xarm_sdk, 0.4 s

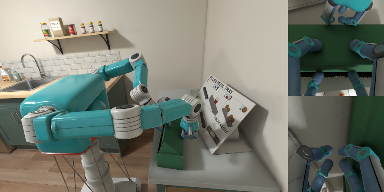R 607 -75 76, 4 23 -97, -59 79 17, 18, tips 0 -16 123, 14 0 123, 0 16 123, -15 0 123. L 499 -52 135, 58 -11 -81, 44 -80 42, 60, tips 0 36 123, 37 0 123, 0 -38 123, -37 0 123. Base. Camera 472 -659 584, -11 90 -42, 99 7 -11
right.set_servo_cartesian([607.4, -74.9, 76.3, 170.3, 9.8, -145.3])
right.set_gripper_position(122)
right.move_thumb(0.0, -15.8, 123.2)
right.move_index(13.6, 0.0, 122.8)
right.move_middle(0.0, 15.8, 123.1)
right.move_ring(-15.4, 0.0, 122.6)
left.set_servo_cartesian([499.4, -52.2, 134.9, 152.9, -24.3, 40.6])
left.set_gripper_position(407)
left.move_thumb(0.0, 36.3, 123.5)
left.move_index(36.7, 0.0, 123.0)
left.move_middle(0.0, -37.5, 123.4)
left.move_ring(-36.8, 0.0, 123.0)
base.move(0.0, 0.0, 0.0)

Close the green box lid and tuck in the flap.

right.set_servo_cartesian([604.9, -74.1, 73.2, 170.2, 9.7, -145.3])
right.set_gripper_position(124)
right.move_thumb(0.0, -16.0, 123.3)
right.move_index(27.1, 0.0, 125.8)
right.move_middle(0.0, 15.7, 123.1)
right.move_ring(-15.7, 0.0, 122.7)
left.set_servo_cartesian([502.2, -52.0, 132.5, 151.1, -25.7, 41.4])
left.set_gripper_position(401)
left.move_index(37.2, 0.0, 122.7)
left.move_middle(0.0, -36.4, 123.6)
left.move_ring(-35.3, 0.0, 123.3)
